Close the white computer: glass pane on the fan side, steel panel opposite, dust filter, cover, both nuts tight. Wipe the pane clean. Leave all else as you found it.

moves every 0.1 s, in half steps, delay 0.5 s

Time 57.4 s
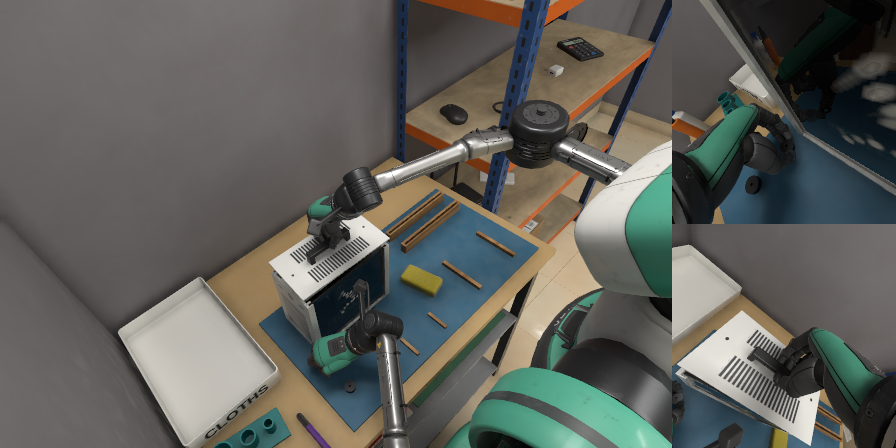C546 R482669407500600499430501571013t515533624i521561625m503560625r488559621l472559609e582617415 L477729369489598519597507521017t515469624i524438625m507437626r490460562l479461556e515686279

R501500498497496500500 Lr499499499l500499499
R501502498494490501500
R501506498
R501508498 Lt501491498r500499499l500499499
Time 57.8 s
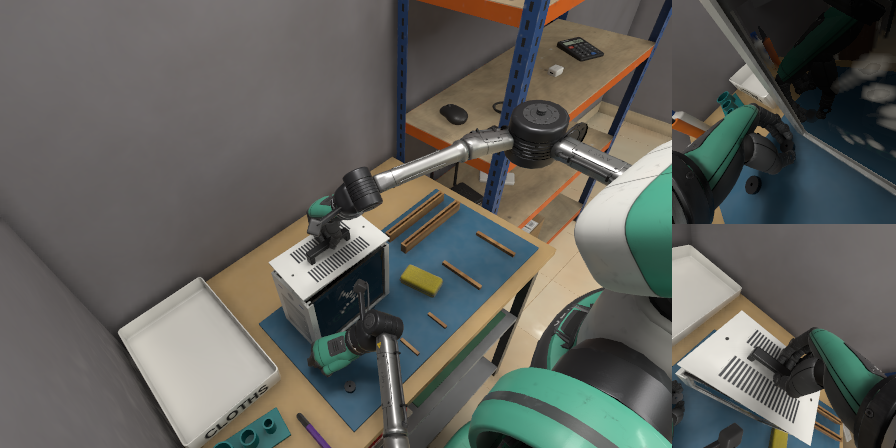C546 R482669407500600499430501571013t515533624i521561625m503560625r488559621l472559609e582617415 L477729369489598519597507521016t515469624i524439625m506437626r491460559l479460554e515686279

R501510498500498500500
R501510498
R500510500
R500510500r500499500
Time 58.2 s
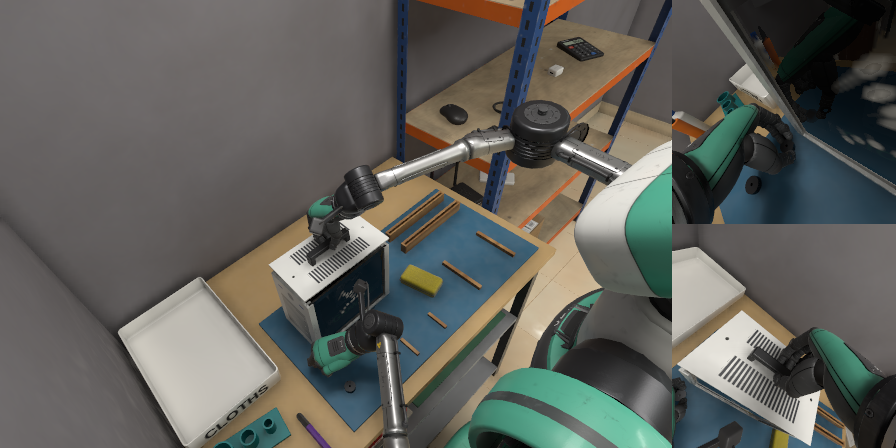C546 R482670406500600498428502569013t515533624i521561625m503560625r488559621l472559609e583618416 L477729369489598519597507521016t515469624i524439625m506437626r490459557l479459552e515686279

R500510500
R500510500
R501508498
R501506498
